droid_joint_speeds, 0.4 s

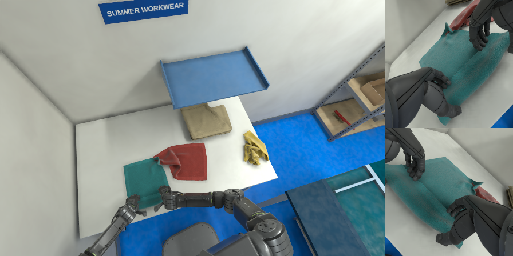R joints 28 11 -72 84 6 -70 74, 420 48 23, -17 10 -98, 98 0 -17, 49, tips 12 8 105, 18 70 105, 3 70 105, -11 70 102, -24 72 92. L joints 40 48 -84 96 30 -42 53, 438 189 23, -18 0 -98, -94 29 17, 49, tips 12 -9 105, 17 -70 105, 3 -70 105, -11 -70 102, -23 -72 92. Torso joints 872. Base. Camera 213 36 1214, 40 -25 -88, -43 -90 6

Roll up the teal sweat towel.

[0.00, 0.00, 0.01, 0.05, -0.02, -0.08, 0.03, 0.49, -0.001, 0.009, 0.000, -0.003, -0.011, 0.003, 0.000, -0.012, 0.000, 0.003, -0.010, 0.000, 0.002, -0.010, 0.000, -0.01, 0.03, 0.03, 0.06, -0.03, -0.05, 0.06, 0.47, 0.000, -0.011, 0.000, 0.000, 0.005, 0.000, -0.001, 0.003, -0.001, 0.000, 0.015, 0.000, 0.000, 0.015, 0.000, 0.000, 0.000, 0.000, 0.000]
